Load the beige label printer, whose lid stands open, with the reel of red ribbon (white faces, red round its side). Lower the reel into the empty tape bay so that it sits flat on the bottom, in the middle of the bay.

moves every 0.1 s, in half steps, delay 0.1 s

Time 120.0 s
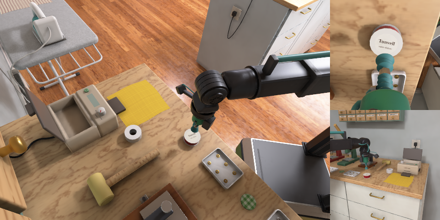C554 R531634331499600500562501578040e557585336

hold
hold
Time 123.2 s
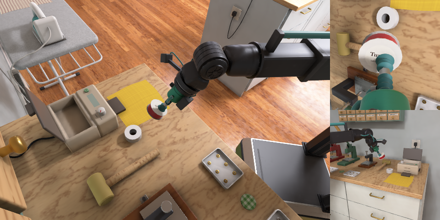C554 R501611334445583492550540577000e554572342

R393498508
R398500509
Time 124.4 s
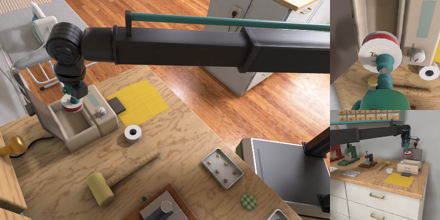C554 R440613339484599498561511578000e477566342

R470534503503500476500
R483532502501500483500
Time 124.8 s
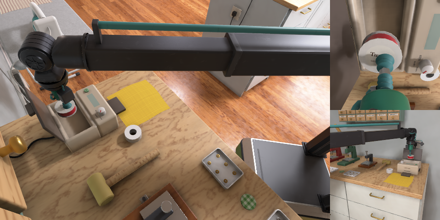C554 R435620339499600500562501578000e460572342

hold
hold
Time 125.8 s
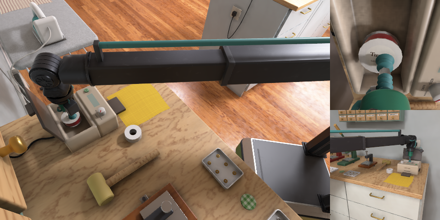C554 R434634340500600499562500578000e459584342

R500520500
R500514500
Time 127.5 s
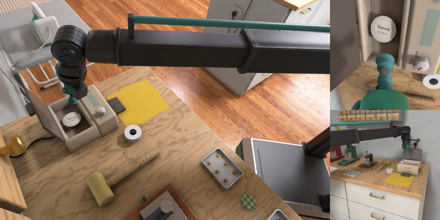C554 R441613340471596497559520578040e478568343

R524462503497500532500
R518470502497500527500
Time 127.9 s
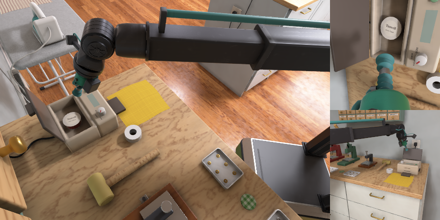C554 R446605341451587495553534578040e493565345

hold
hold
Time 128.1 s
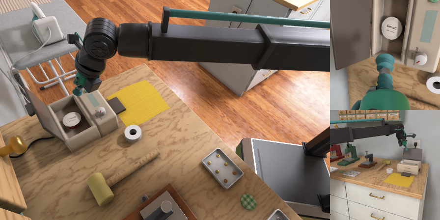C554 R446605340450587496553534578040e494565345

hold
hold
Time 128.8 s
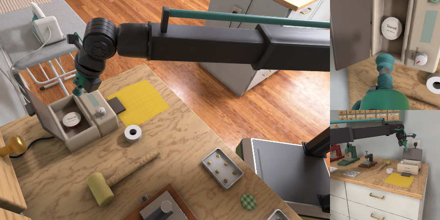C554 R446605340451587496553534578040e494565345

done
